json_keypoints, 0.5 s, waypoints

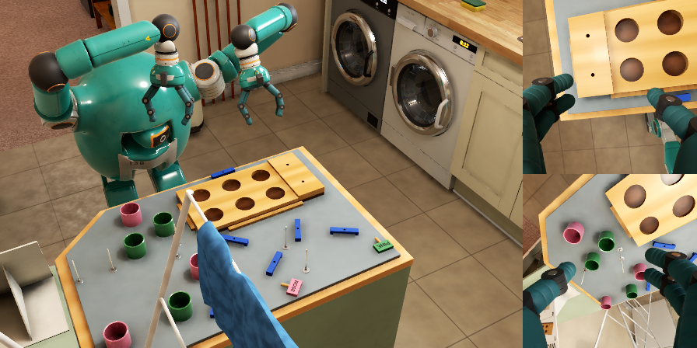R 370 20 310, 19 -15 -97, 51 86 -3, 70, tips 0 -44 146, 12 43 147, -12 43 147. L 355 310 220, 42 6 -90, -16 -98 -14, 75, tips 0 47 146, 12 -44 147, -12 -44 147. Base. Camera 1627 -313 1120, -71 34 -62, 45 89 -2
{"right": {"points": [347.2, 37.8, 426.1, 347.0, -18.4, 311.0, 392.8, 58.7, 308.2], "thumb": [0.0, -43.8, 145.5], "index": [11.5, 42.9, 146.6], "middle": [-11.5, 42.9, 146.6]}, "left": {"points": [303.6, 303.3, 328.6, 346.8, 264.2, 213.5, 362.3, 356.5, 226.8], "thumb": [0.0, 47.4, 146.0], "index": [11.5, -44.3, 146.9], "middle": [-11.5, -44.3, 146.9]}, "base": [0.0, 0.0, 0.000]}

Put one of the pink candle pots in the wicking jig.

{"right": {"points": [348.8, 38.2, 425.6, 348.2, -18.4, 310.6, 394.3, 59.3, 307.6], "thumb": [0.0, -43.8, 145.7], "index": [11.5, 43.3, 146.6], "middle": [-11.5, 43.3, 146.6]}, "left": {"points": [362.6, 250.3, 312.5, 397.9, 205.9, 197.0, 425.3, 293.9, 209.0], "thumb": [0.0, 46.0, 146.1], "index": [11.5, -41.2, 146.9], "middle": [-11.5, -41.2, 146.9]}, "base": [0.3, 0.3, 0.000]}
